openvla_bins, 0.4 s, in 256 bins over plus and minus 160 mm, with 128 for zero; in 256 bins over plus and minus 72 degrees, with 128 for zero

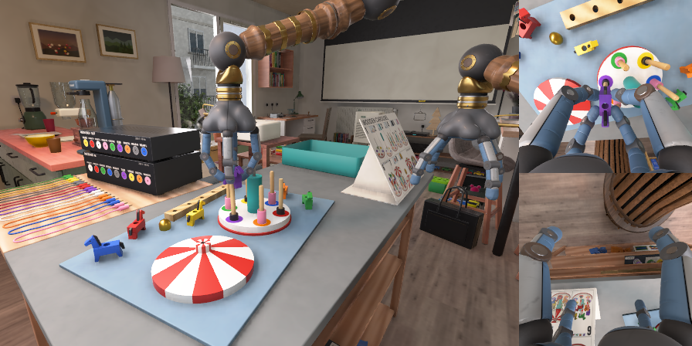R 518 14 714, 1 96 28, -100 2 -3, 195, tips 0 -110 179, 109 0 179, 0 109 179, -109 0 179. L -69 3 682, 0 96 28, -1 -28 96, 32, tips 0 26 178, 25 -2 178, 1 -26 178, -25 0 178. Base. Camera 346, 0 -96 -28

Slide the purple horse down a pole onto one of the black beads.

128 128 128 128 128 128 255 128 128 128 128 128 128 128 128 128 128 128 128 127 134 129 128 128 128 21 128 128 128 128 128 128 128 128 128 128 128 128 128 128 128
